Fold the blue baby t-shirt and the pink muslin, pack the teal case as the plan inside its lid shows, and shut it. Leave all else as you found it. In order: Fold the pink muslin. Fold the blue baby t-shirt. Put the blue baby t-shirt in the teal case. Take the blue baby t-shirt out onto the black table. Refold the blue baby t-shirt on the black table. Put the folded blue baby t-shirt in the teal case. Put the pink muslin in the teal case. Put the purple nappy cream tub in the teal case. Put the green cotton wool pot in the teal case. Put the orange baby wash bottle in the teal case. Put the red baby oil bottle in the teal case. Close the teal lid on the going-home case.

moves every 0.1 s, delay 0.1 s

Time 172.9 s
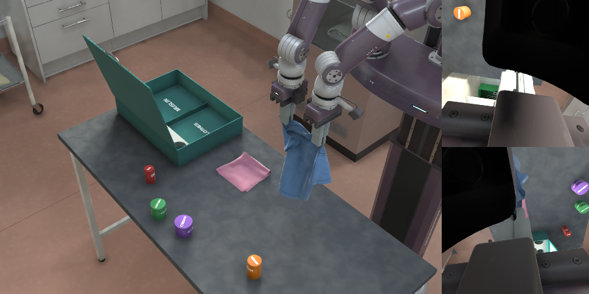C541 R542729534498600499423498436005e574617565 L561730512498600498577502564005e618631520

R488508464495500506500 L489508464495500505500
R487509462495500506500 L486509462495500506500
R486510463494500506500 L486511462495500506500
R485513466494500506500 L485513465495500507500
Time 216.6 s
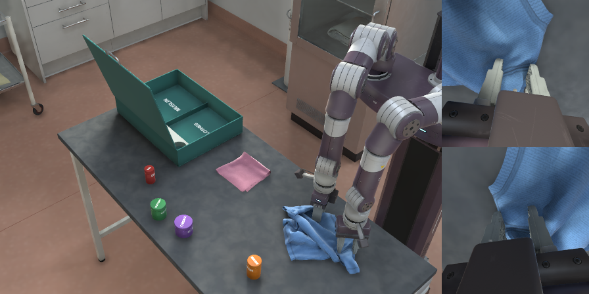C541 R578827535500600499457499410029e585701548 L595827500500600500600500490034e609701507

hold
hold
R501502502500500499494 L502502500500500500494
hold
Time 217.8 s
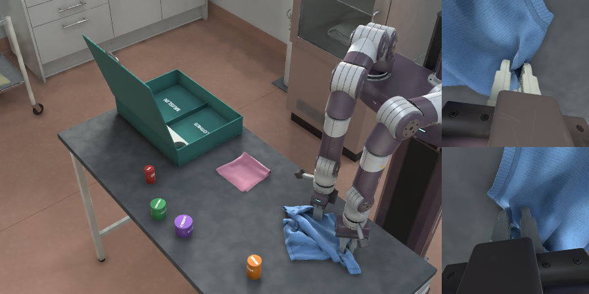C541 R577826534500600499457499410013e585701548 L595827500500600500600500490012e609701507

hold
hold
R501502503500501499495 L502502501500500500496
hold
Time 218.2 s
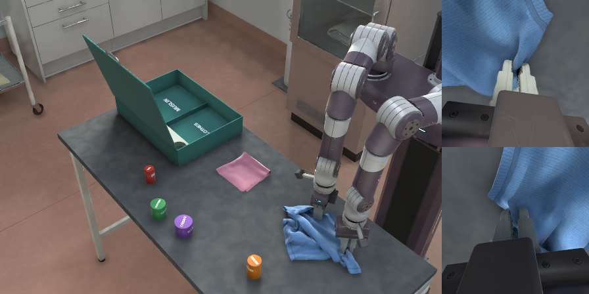C541 R577826534500600499457499410006e585701549 L595827500499600499600501490008e609701507

R502502502501500500500
hold
R501502502501500500495
hold
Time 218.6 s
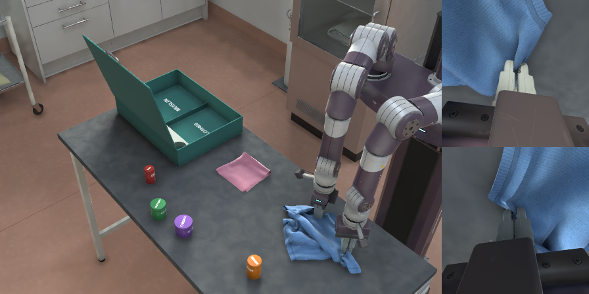C541 R577826534500600499457499410003e585701548 L595827500499600499600501490008e609701507

hold
hold
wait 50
R498495501500501499500 L501496500501497499500
R495487500500503499500 L499488498501494499500
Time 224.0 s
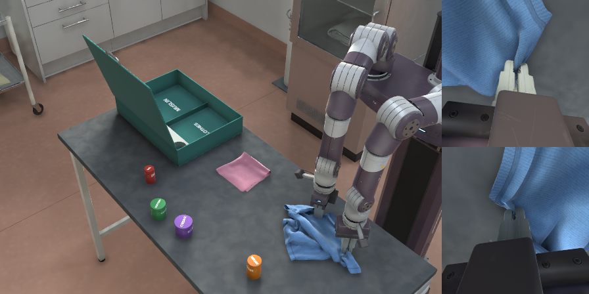C541 R577826535500600499457500410003e584701549 L595827500499600500600501491007e609701507

R491478497499505499500 L495478497501490501495
R489472496499506499500 L494472497502488501500
R488470496499506499500 L494470497502487501500
R488470495499506499500 L494469496502487501500
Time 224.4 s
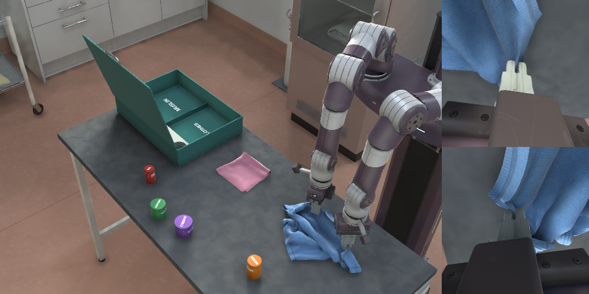C541 R573817533501600498450499413003e582691552 L593818498499600502600501506003e611691507

R487470495499507498500 L493469495502487501500
R486469494499507498500 L492469495502487501500
R485469493498507499500 L491469494502487501500
R484468492498507499500 L489468493502487501500
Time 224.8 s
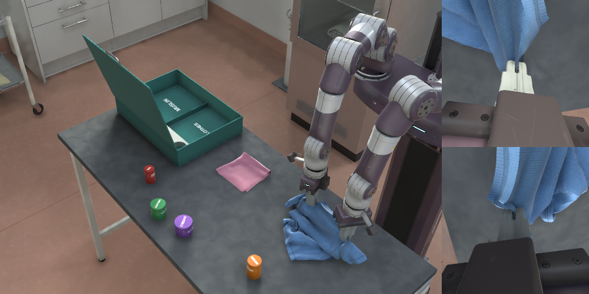C541 R567804530503600496442498419003e580681556 L589805496496600504597503525003e615681506

R482466491498508499500 L488467493502487501500
R481466490498508499500 L487466492502488502500
R481467490497507499500 L487466492503488502500
R481466490497507499500 L487465491503487502500
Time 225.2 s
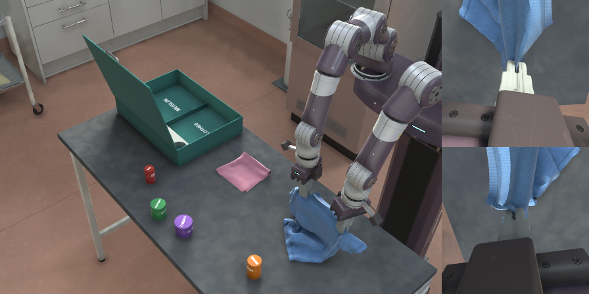C541 R560790526504600492433496426003e579673561 L584791493493600506591504542003e619672507

R481466490498508499500 L487466491502487502500
R482466490498508499500 L488466491502487502500
R483465490497507499500 L488465492501489502500
R485464491497505500500 L488463492500491503500
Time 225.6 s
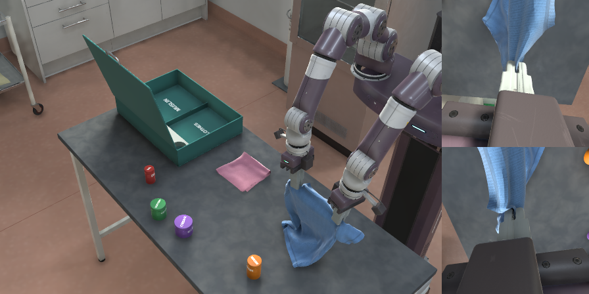C541 R552776522505599487425495434003e579666565 L578777488488599507581505559003e624665508

R486463493497503502500 L490463493499495503500
R489463494497501504500 L492463492498499504500
R490461493497500505500 L492461492496500504500
R491461493497500505500 L492461492496500504500
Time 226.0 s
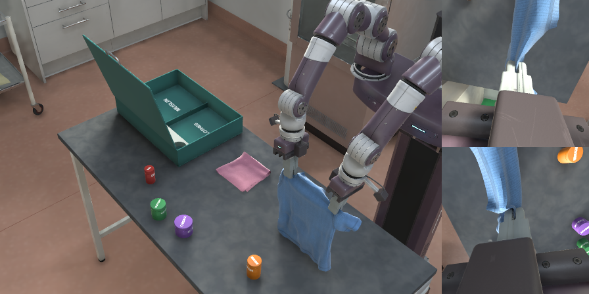C541 R546760518501598482423489437003e581659570 L573761485483598504577511563003e629657511

R490461494497500505500 L492460492496500504500
R490463494497500504500 L492462492496500504500
R492469495497500503500 L494470494497500503500
R495479497498500502500 L497479496498500502500
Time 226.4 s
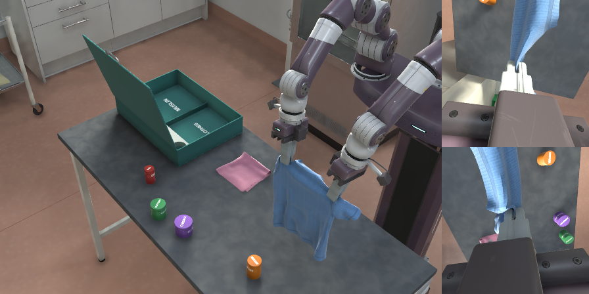C541 R542744515495597477424481437003e584653574 L569745481477597499576519562003e634651513

R498489499499501502500 L499488498
hold
hold
hold
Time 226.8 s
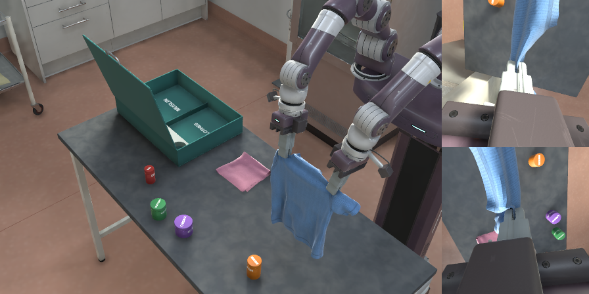C541 R541740514493597476424479438003e585652574 L568741481476597498576520562003e635650514

hold
hold
hold
hold
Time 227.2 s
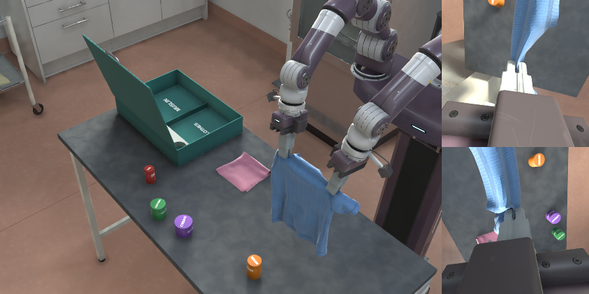C541 R541740514493597476424479438003e585652574 L568741481476597498576520562003e635650514

hold
hold
hold
hold
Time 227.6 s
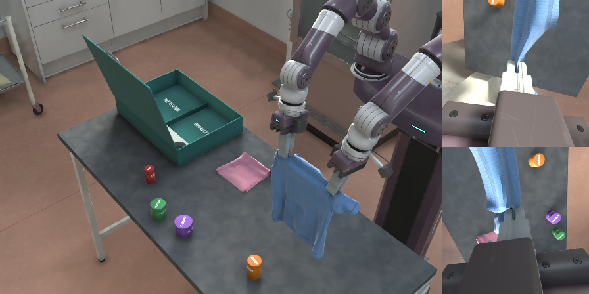C541 R541740514493597476424479438003e585652574 L568741481476597498576520562003e635650514

hold
hold
hold
hold
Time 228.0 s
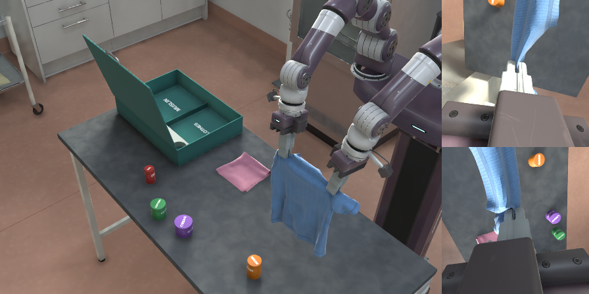C541 R541740514493597476424479438003e585652574 L568741481476597498576520562003e635650514

hold
hold
hold
hold
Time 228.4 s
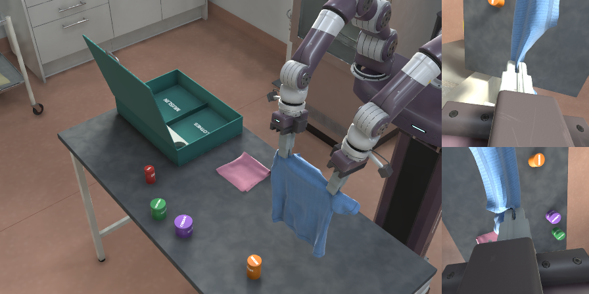C541 R541740514493597476424479438003e585652574 L568741481476597498576520562003e635650514

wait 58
R495503497499500502500 L495503496499500502500
R488506491498500503500 L489507490497500504500
R481510485496500505500 L482510485495500505500
R477513482495500507500 L478513481494500506500
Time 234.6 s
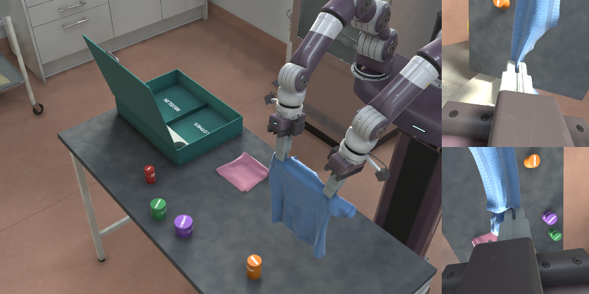C541 R536742510490596473425475439003e583655572 L564744477472596495575526561003e632653512

R477515482494500508500 L478514481494500507500
R480516485494500507500 L481516483494499507500
R488519491 L489519490
R497524498 L497524497499500501500
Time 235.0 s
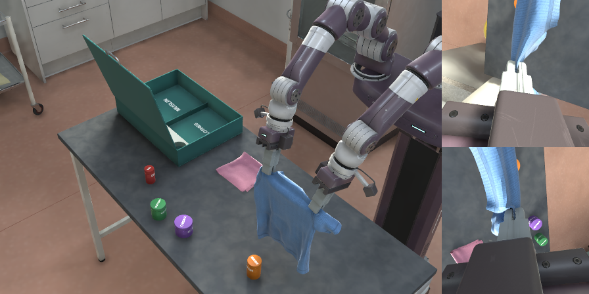C541 R528751503482593467428465441003e579661568 L555752470464593488572535559003e627660509

R506526505501500499500 L506525504501500499500
R513525511503500497500 L514525510502500497500
R519522516504500496500 L520523515503500496500
R523520520504500495500 L524520518504500495500
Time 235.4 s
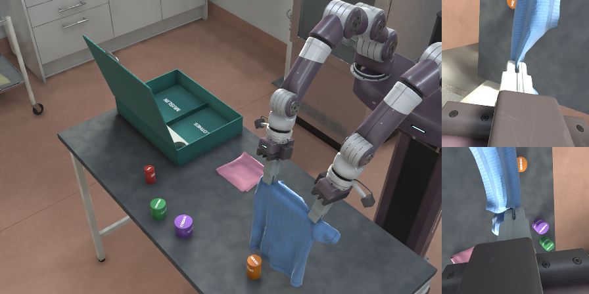C541 R532760507486594470427469440003e578664567 L560761474467594491574531560003e626662508

R525518521504500495500 L526518520504500495500
R526518521505500495500 L526518520504500494500
R525518521505500495500 L526519520505500494500
R524519520505500495500 L524519519504500494500
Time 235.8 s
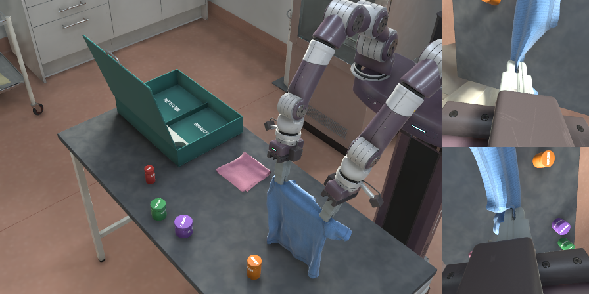C541 R542767515492596475425478438003e579663568 L570768482474597497575522562003e626661509

R524521520504500495500 L524521519504500495500
R523522519504500496500 L523522519504500495500
R522523519504500496500 L522523518503500496500
R521523518504500496500 L522524517503500496500
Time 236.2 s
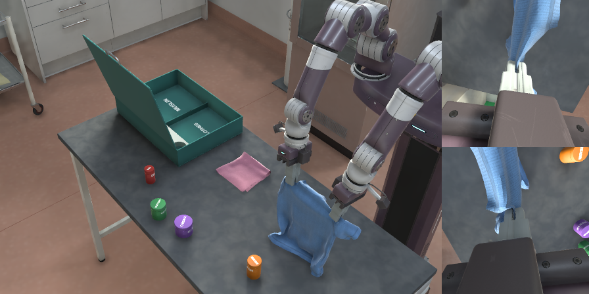C541 R551776522498598480424486437003e580665567 L578777489481598502577514563003e625663509

R521524518503500496500 L522524516503500496500
R521525517503500496500 L522525516503500496500
R521525518503500496500 L521525517503500496500
R521524518503500496500 L521524517503500496500
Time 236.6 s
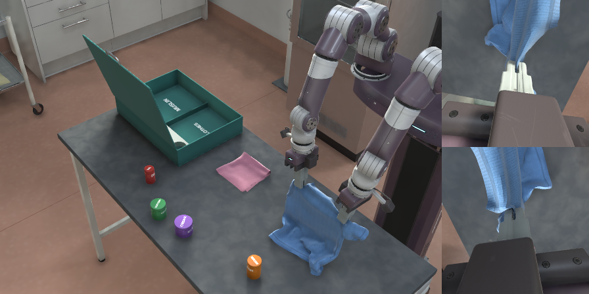C541 R559786529504599484423493437003e579669565 L586787496486599506577507563003e622667508

R521524518503500497500 L522524517503500496500
R521524518504500497500 L522525517503500496500
R522524518504500496500 L522525517503500496500
R522525517503500496500 L522525516503500496500
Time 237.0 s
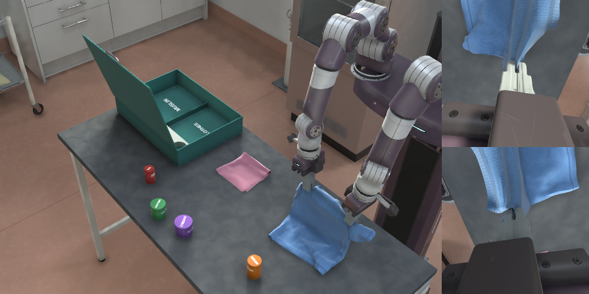C541 R567796536509599489423500436003e579675563 L595797502491599511577500564003e619673507

R520525517503500497500 L521525516502500496500
R519525517504500498500 L521526516500500496500
R519525517505500499500 L520526516499500495500
R519525516505500500500 L519525515499500495500
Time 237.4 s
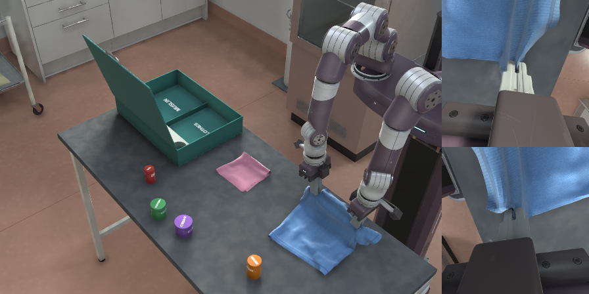C541 R575807542512599494423506437003e579683561 L602808509497599512577494563003e616682508

R518525516505500501500 L519525515499500495500
R518525515505500501500 L519525515499500496500
R519525516504500501500 L519525515499500496500
R518523515503500501500 L518523514498501497500
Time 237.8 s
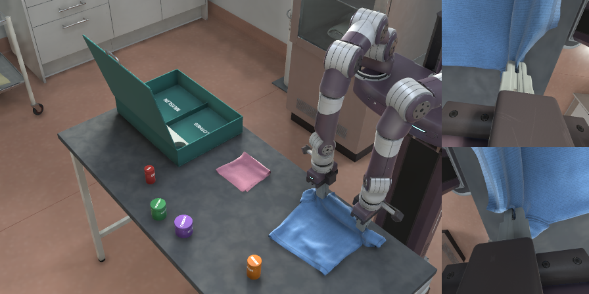C541 R582818548511599501423509437003e582692557 L610819515504599511577490563003e614692511

R515518513503499501500 L515518512
R511512510 L511512509499500499500
R506506506 L506505504
hold
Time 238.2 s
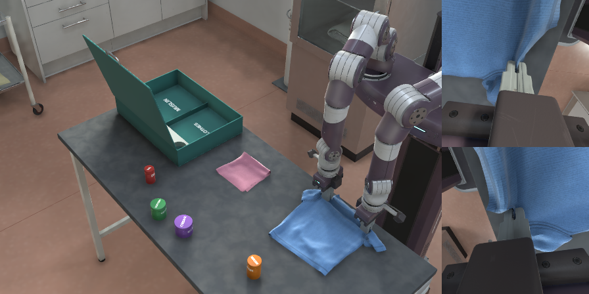C541 R587824552510599504424510436003e585698557 L614825518506599510577489563003e615698515

hold
hold
hold
R501498501500500500519 L502499501500500500519
R501496501500500500533 L502497501500500500533
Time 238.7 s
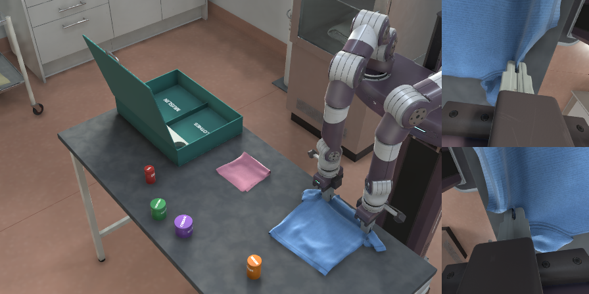C541 R587824552510599504423510436022e585697557 L614825518506599510577489563006e615698515

R502491501 L502491501
R502485501 L502484501
R499474500 L500473500
R497467498 L498467498
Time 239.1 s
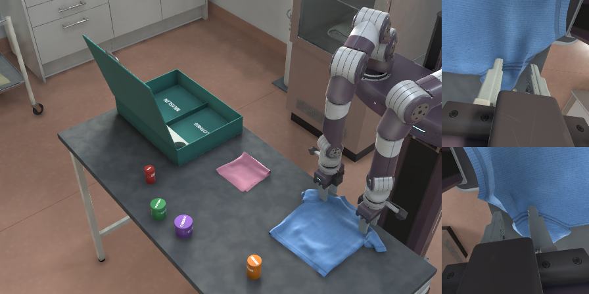C541 R587817552510599503423510436036e585691557 L614818518506599510577490563036e616691515

R498477499 L499477499
R500491500e496492495 Le499493499
hold
R501500501
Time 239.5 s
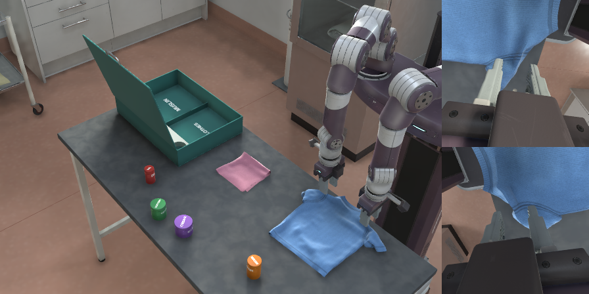C541 R586811551510599504423510437036e584685556 L614813518506599510577490563036e615685515

hold
R500498501 L500498500
R493495500 L498495493
R484492498 L495491485
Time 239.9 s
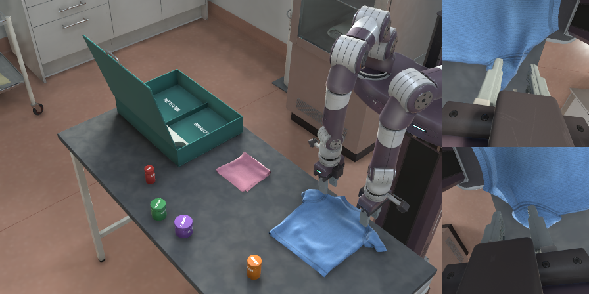C541 R585811551510599504423510437036e583684556 L613812517506599510577490563036e615684513

R474488496 L492487476
R468484496499501500500 L491484470
R466482496 L491483467
R466482497499500501500 L491482466499500501500
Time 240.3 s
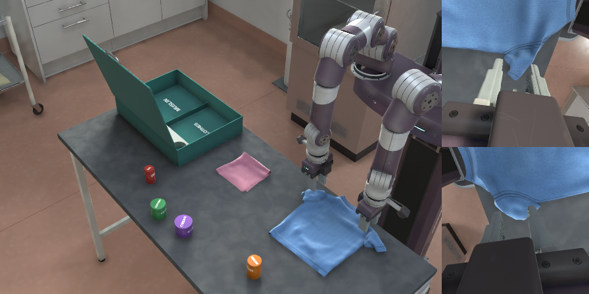C541 R572804549511599502423510437036e575679559 L609806505505599510577489563036e616679505

R466483497 L491482467
R467483496 L490482468499500501500
R473486497 L491486474
R481490498 L494490482
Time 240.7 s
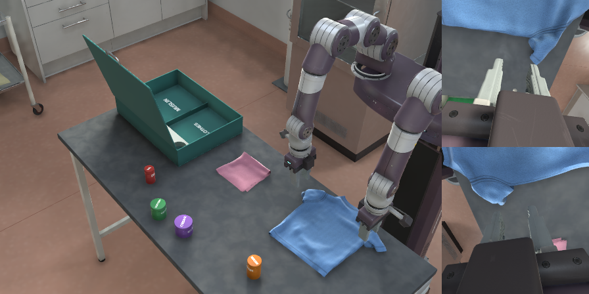C541 R558798547510599502423509437036e570676564 L604799491504599510577491563036e622675500

R491494499499500500500 L498495491
hold
R501499501 L501499501
hold
